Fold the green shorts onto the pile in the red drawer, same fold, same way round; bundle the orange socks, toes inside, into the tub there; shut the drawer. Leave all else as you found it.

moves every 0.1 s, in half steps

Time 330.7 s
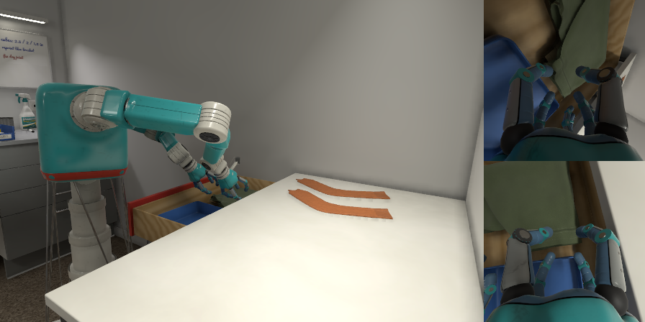C512 R498593543546575548514547413050t500468623i532500623m500531623r469500624e481516456 L467593563556574537505452588049t500531623i531500623m500469623r469500623e400538601

R482434497 L470436505
R483434499 L474434507
R486438499 L480438507e502466524
R490444501 L482446507
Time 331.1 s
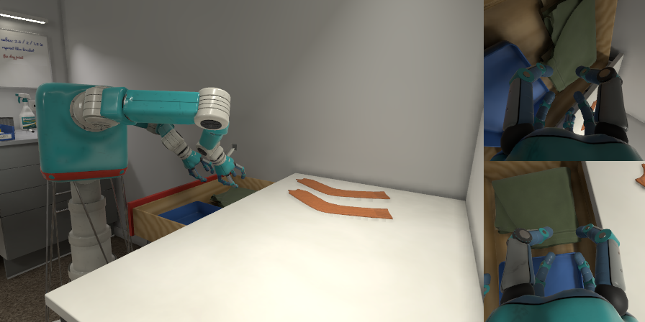C512 R495580542546575548514547413050t500468623i532500623m500531623r469500624e481506453 L462580564556574537505453588049t500531623i531500623m500469623r469500623e400532608

R493454501 L487452503
R494466502 L491464502
R497476503 L496476501
R498486501
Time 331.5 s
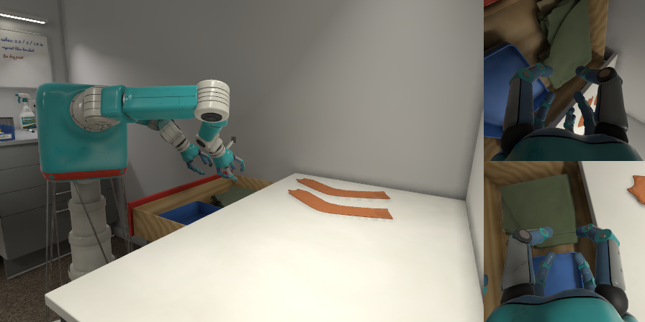C512 R494574543546575548514547413050t500468623i532500623m500531623r469500624e481501453 L461574565556574537505453588049t500531623i531500623m500469623r469500623e400528610

R499494498
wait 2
L497496500
hold
B499500497
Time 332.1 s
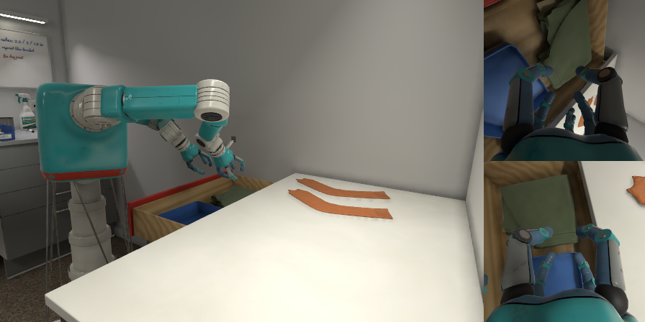C512 R494573543546575548514547413050t500468623i532500623m500531623r469500624e481501453 L461574565556574537505453588049t500531623i531500623m500469623r469500623e400528610

B497500490
B495500481
L497496497 B493500472
R497496497 B490499465
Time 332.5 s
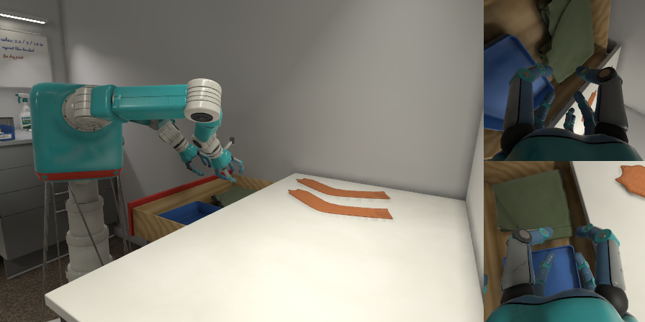C512 R493573534549575545508547412050t500468623i532500623m500531623r469500624e476501446 L461574558558574533510453587049t500531623i531500623m500469623r469500623e403528607

L500498497 B488498457
B487497449
R500498497 B485495441
B483494432
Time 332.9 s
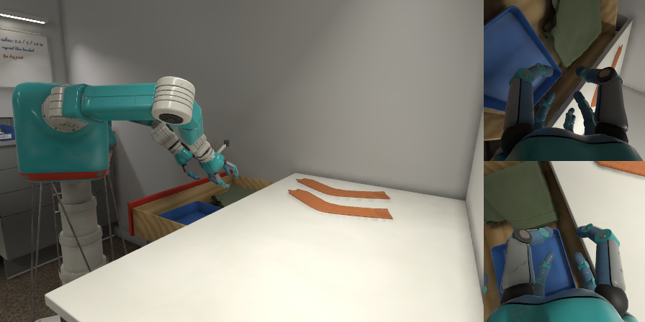C512 R488574514554575538497547412050t500468623i532500623m500531623r469500624e460501430 L460574543562574526521452585049t500531623i531500623m500469623r469500623e408528599

L499498498500502500500 B481493421
R499496498502502499500 B480491411
R499496498 B480490401
L502498499 B479489394
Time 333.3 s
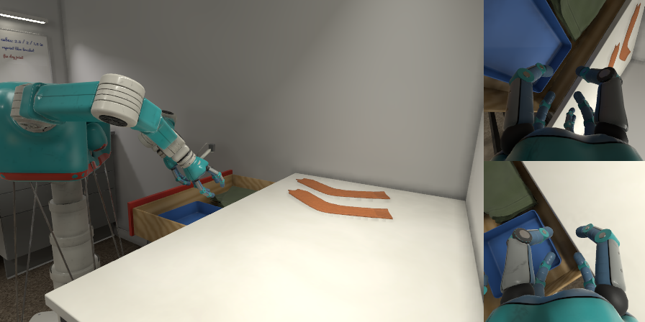C512 R477573487561574527480548415050t500468623i532500623m500531623r469500624e435501411 L455574520566574513538452579049t500531623i531500623m500469623r469500623e415528587

R500498497 B478487390
L499496498 B478485391
B479482392
B479480391
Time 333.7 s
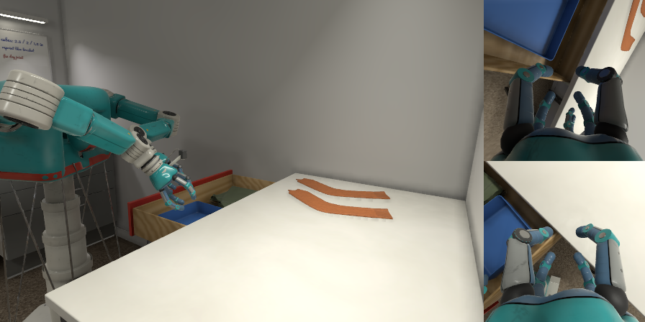C512 R459573457566574512460548422050t500468623i532500623m500531623r469500624e400501393 L445574495567574497556452568049t500531623i531500623m500469623r469500623e422527569

B478478391
B478476395
B479473400
B480471404
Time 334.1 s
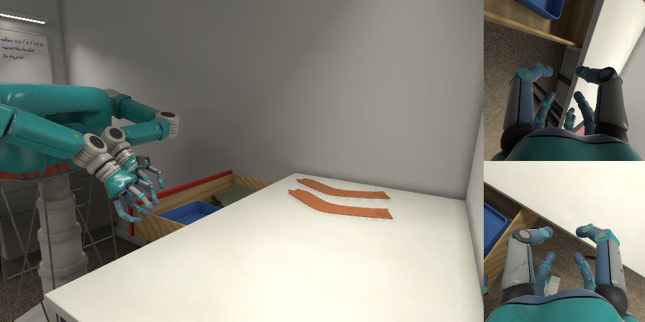C512 R436573434567574497444548433050t500468623i532500623m500531623r469500624e364501385 L431574474565574482570452554049t500531623i531500623m500469623r469500623e425527551

B481469409
B483467415
R501498502498500501500 B484465421
B485463428
